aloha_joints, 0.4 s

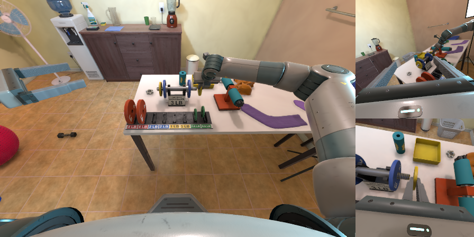R joints 88 34 -92 103 -127 76 74, 752 -152 123, 59 -1 -81, 0 -100 1, 10. L joints -1 59 36 131 -78 56 -16, 511 357 349, 72 -67 -16, -69 -72 -6, 128. Torso joints 652. Base. Camera 132 0 567, 64 -1 -77, -1 -100 0
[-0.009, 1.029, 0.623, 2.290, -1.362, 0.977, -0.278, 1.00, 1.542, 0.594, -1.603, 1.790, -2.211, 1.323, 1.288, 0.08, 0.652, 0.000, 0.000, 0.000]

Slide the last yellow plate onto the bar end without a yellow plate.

[-0.010, 1.028, 0.624, 2.290, -1.361, 0.978, -0.279, 1.00, 1.537, 0.581, -1.600, 1.789, -2.223, 1.322, 1.303, 0.00, 0.652, 0.000, 0.000, 0.000]
